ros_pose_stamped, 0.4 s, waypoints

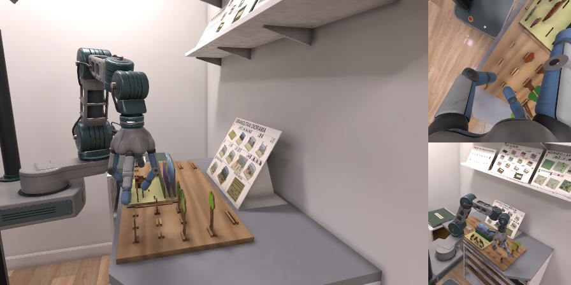R 307 -321 150, 0 5 -100, 95 -32 -2, 26, tips 0 -22 157, 124 0 138, 0 24 158, -124 0 138. Base. Camera 200 -1030 410, 42 88 -20, 90 -43 1
pose: {position: {x: 0.3065, y: -0.3206, z: 0.1502}, orientation: {x: -0.812, y: -0.583, z: -0.013, w: 0.021}}
gripper: {position: 0.0263}
thumb: {thumb_x: 0.0000, thumb_y: -0.0218, thumb_z: 0.1575}
index: {index_x: 0.1237, index_y: 0.0000, index_z: 0.1384}
middle: {middle_x: 0.0000, middle_y: 0.0235, middle_z: 0.1580}
ring: {ring_x: -0.1240, ring_y: 0.0000, ring_z: 0.1380}
base: {forward: 0.0000, left: 0.0000, turn_left: 0.000}

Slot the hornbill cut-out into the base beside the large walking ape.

pose: {position: {x: 0.2966, y: -0.3559, z: 0.1321}, orientation: {x: -0.780, y: -0.626, z: -0.003, w: 0.005}}
gripper: {position: 0.0171}
thumb: {thumb_x: 0.0000, thumb_y: -0.0200, thumb_z: 0.1570}
index: {index_x: 0.1236, index_y: 0.0000, index_z: 0.1376}
middle: {middle_x: 0.0000, middle_y: 0.0207, middle_z: 0.1578}
ring: {ring_x: -0.1248, ring_y: 0.0000, ring_z: 0.1383}
